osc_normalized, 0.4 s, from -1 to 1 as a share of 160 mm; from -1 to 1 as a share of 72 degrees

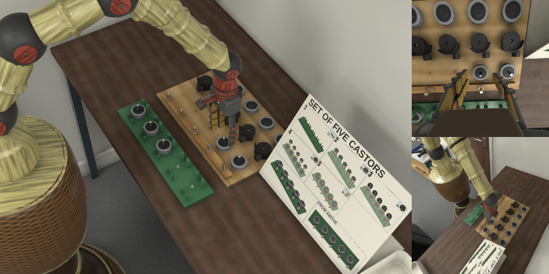R 638 82 72, 0 0 -100, 31 -95 0, 64. Base. Camera 314 -1071 1491, 14 62 -77, 97 -23 -1

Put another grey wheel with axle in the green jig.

[-0.001, -0.005, -0.068, 0.000, 0.000, 0.000, 0.03, 0.000, 0.000, 0.000]
